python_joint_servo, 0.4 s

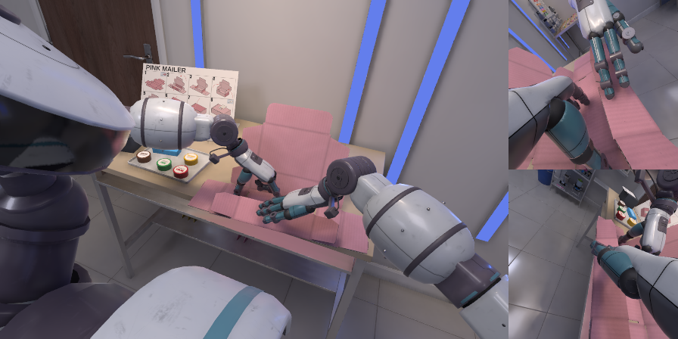R joints 89 56 -60 117 85 -69 -25, 625 -162 832, 1 -11 -99, 22 97 -10, 36, tips 73 128 91, 37 178 119, 6 191 124. L joints 114 39 -93 98 96 -48 -25, 728 3 817, 2 0 -100, -20 98 0, 86, tips 21 14 151, 22 -129 152, 8 -55 93. Torso joints 352. Base. Camera 43 -249 1445, 76 30 -58, 39 -92 4
right.servo_j([1.553, 0.981, -1.056, 2.034, 1.487, -1.209, -0.434])
right.gripper.move(0.036)
right.move_thumb(0.073, 0.128, 0.091)
right.move_index(0.037, 0.178, 0.119)
right.move_middle(0.006, 0.191, 0.124)
left.servo_j([1.998, 0.674, -1.626, 1.717, 1.676, -0.833, -0.431])
left.gripper.move(0.086)
left.move_thumb(0.021, 0.014, 0.151)
left.move_index(0.022, -0.129, 0.152)
left.move_middle(0.008, -0.055, 0.093)
torso.move(0.352)
base.move(0.000, 0.000, 0.000)

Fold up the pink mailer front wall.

right.servo_j([1.550, 0.982, -1.060, 2.029, 1.481, -1.212, -0.432])
right.gripper.move(0.022)
right.move_index(0.038, 0.180, 0.118)
right.move_middle(-0.010, 0.154, 0.152)
left.servo_j([1.984, 0.672, -1.628, 1.707, 1.680, -0.822, -0.439])
left.gripper.move(0.068)
left.move_thumb(0.026, 0.005, 0.154)
left.move_index(0.023, -0.115, 0.157)
left.move_middle(0.008, -0.054, 0.092)
